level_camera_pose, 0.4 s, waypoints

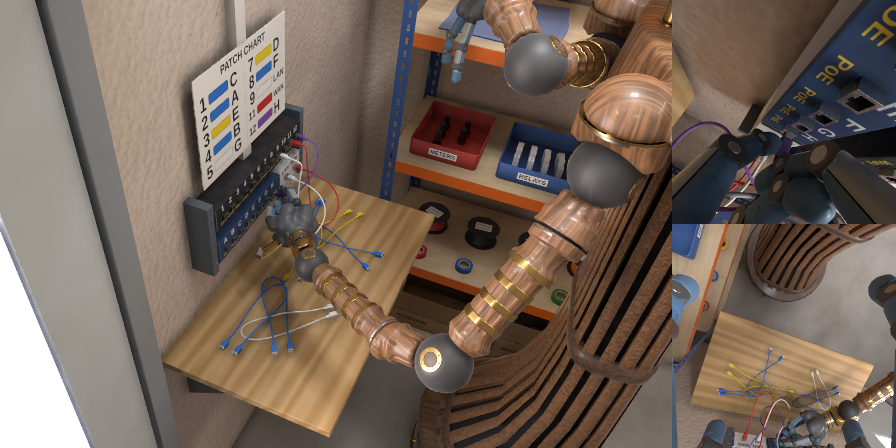R 385 661 1340, 13 97 -20, -71 -5 -70, 195, tips 0 -110 179, 109 0 179, 0 109 179, -109 0 179. L -95 1040 1278, -33 6 94, -92 -24 -30, 0, tips 0 -21 149, 11 -7 180, 0 24 105, -15 -3 182. Base. Camera 1254, 3 66 75, 100 -5 0
R596665585513597480429495430195t500500500i500500500m500500500r500500500 L476760569467506594408476470000t500500500i500500500m500500500r500500500 B500500500

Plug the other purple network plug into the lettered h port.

R596665585513597479429495430195 L474760570467506594408476469000t500495494i486503492m500501506r517504491
